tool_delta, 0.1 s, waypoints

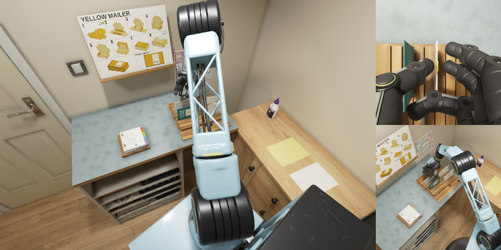R -36 732 876, -47 88 -11, -31 -5 95, 12, tips 0 -19 176, 30 19 178, 0 17 178, -30 -25 119. Camera 906, 0 76 65, 100 0 0

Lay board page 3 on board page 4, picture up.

R499500502500500501500t500501500i500500500m500500500r500500500
